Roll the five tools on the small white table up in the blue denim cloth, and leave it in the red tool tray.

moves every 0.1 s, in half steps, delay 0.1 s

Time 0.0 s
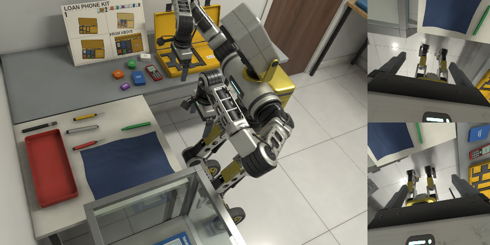C550 R518718502500600500462500593110e516675573 L540723437500600500462500593110e577687378

hold
B500500496
B500500485
B500500470
R500500502 L500500502 B500500455
B500500443
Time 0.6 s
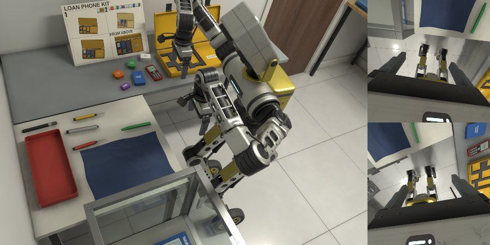C550 R519718507500600500468500595110e520675577 L536723441500600500468500595110e572687379

L500500502 B500500435
B500500430
B500500428
R502500502 B500500430
B500500436
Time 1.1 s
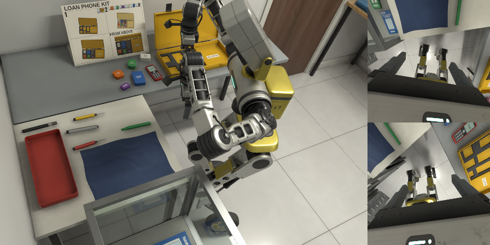C550 R525718528500600500493500600110e542675595 L525723460500600500493500600110e545687391

R500500500 B500500444
B500500455
R498500498 B500500469
B500500484
L500500498 B504500497
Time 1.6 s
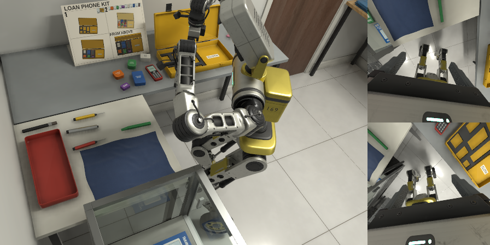C550 R532718541500600500510500600110e563675605 L520723473500600500510500600110e526687404

B515500504
B530500506
R494502499 B543500507
B553500509
B558501510
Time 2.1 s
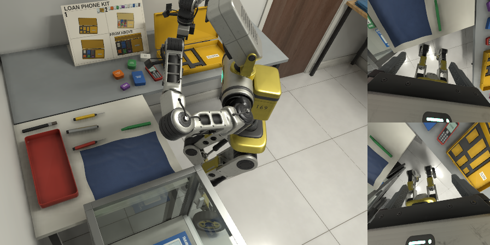C550 R520718541500600500509500600110e551675605 L510723474500600500509500600110e515687404

B559501510
B555501509
B547500508
B536500507
B522500504
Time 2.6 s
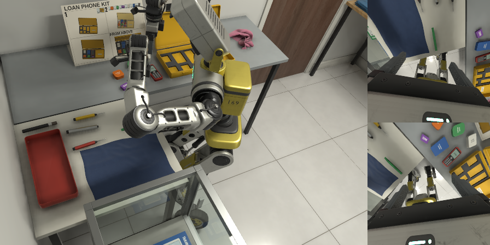C550 R488718541500600500505500600110e517675606 L480723473500600500505500600110e489687404

B508500503
B500500508
B499500520
L498500498 B500500535
B500500548
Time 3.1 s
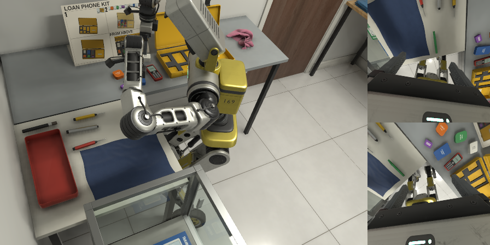C550 R481718538500600500501500600110e507675605 L476723469500600500501500600110e486687401

L500500498 B500500558
R500500498 L502500498 B501500566
B501500571
B500500574
B500500574
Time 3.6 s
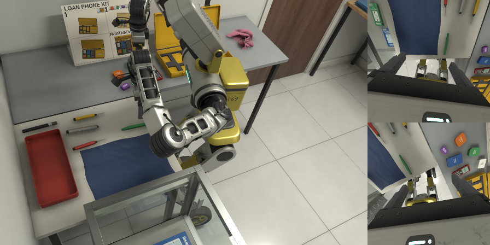C550 R474718521500600500480500598110e485675591 L483723453500600500480500598110e510687388

B500500571
B500500564
B500500556
B500500546
B500500534
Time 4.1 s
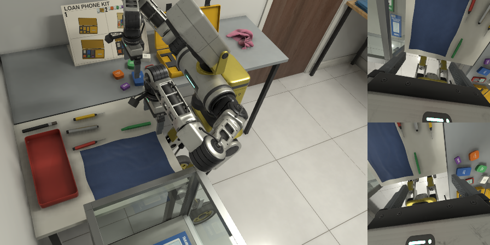C550 R471718498500600500454500589110e463675570 L498723435500600500454500589110e539687380

R500500502 B500500520
hold
L498500502
R500500502
hold
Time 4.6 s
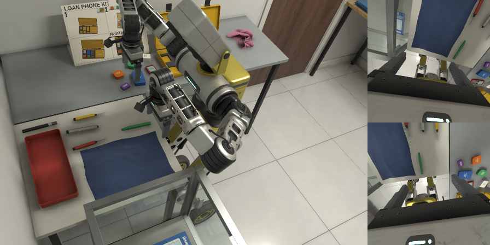C550 R471718494500600500450500586110e459675564 L501723432500600500450500586110e547687379

hold
R506544491500502500460 L501508467500474500460
R510590482500506500460 L502516433500448500460
R513608478500506500460e478522477 L503520417500438500460
R513606478500506500460e479520471 L502520421500438500462
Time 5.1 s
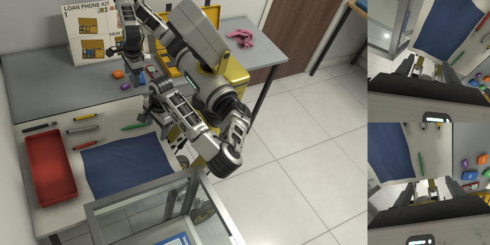C550 R472727492500600500451500587081e456678562 L501724425500600500434500575069e551689377

R514606480500506500466e477524465 L502518423500438500500
R514606480500506500500e474528458 L502518421500438500500
R513606478498508500500e475530454 L502520421500438500500
R513606478498508500500e476534448 L502520421498438500500
R512604480500506500500e477540444 L502518421498440500500
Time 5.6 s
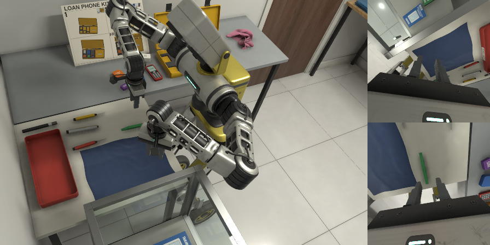C550 R476759485500600500458500591036e450685551 L502730401500600501402500520031e564694372

R512596482500506500500e481542445 L502518421500440500500
R509560488e488526467 L502520421500438500500
R503520496 L503518427498442500500
L503510456498464502500
hold
